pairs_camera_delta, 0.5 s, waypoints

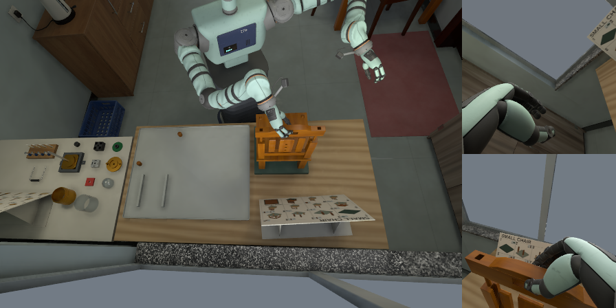R 210 -93 849, 71 28 65, -7 94 -32, 18, tips 12 24 105, 18 54 105, 4 55 105. L 581 -309 964, 45 58 68, -38 -57 73, 23, tips 13 -22 105, 17 -57 105, 4 -57 105. Base. Camera 2007, -12 -37 -92

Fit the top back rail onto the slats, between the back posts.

R: position x=+0 y=+2 z=+7 grip=-15 thumb thumb_x=+1 thumb_y=+12 thumb_z=-4 index index_x=-1 index_y=-9 index_z=-3 middle middle_x=+0 middle_y=-4 middle_z=-1 | L: position x=+0 y=+0 z=+0 thumb thumb_x=+0 thumb_y=+0 thumb_z=+0 | base forward=+0 left=+0 turn_left=+0.0
